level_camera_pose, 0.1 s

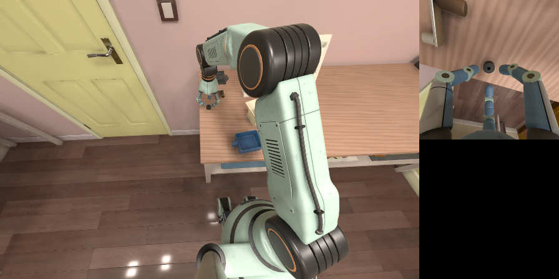R -5 567 517, 0 100 0, -12 0 -99, 43, tips 0 -30 147, 26 15 147, -26 14 146. Base. Camera 620, 0 89 46, 100 0 0
R499642379500600500488500401043t500500500i500500500m500500500 B500500500

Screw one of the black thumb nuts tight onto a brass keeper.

R499648379500600501488501401043
